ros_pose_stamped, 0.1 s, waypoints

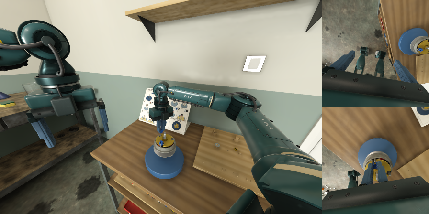R 499 -272 183, 1 2 -100, 2 -100 -2, 13. L 416 24 332, 0 0 -100, 0 -100 0, 110. Base. Head -30 25. Camera 109 -46 517, 79 -45 -42, -50 -87 0
right_pose: {position: {x: 0.4992, y: -0.2717, z: 0.1833}, orientation: {x: -1.000, y: -0.009, z: -0.004, w: 0.008}}
right_gripper: {position: 0.0132}
left_pose: {position: {x: 0.4157, y: 0.0236, z: 0.3321}, orientation: {x: 1.000, y: 0.000, z: 0.000, w: 0.000}}
left_gripper: {position: 0.1100}
base: {forward: 0.0000, left: 0.0000, turn_left: 0.000}
head: {pan: -0.524, tilt: 0.435}

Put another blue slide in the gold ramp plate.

right_pose: {position: {x: 0.4987, y: -0.2714, z: 0.1727}, orientation: {x: -1.000, y: -0.009, z: -0.004, w: 0.008}}
right_gripper: {position: 0.0081}
left_pose: {position: {x: 0.4160, y: 0.0234, z: 0.3317}, orientation: {x: 1.000, y: 0.000, z: 0.000, w: 0.000}}
base: {forward: -0.0001, left: 0.0002, turn_left: 0.000}
head: {pan: -0.523, tilt: 0.435}
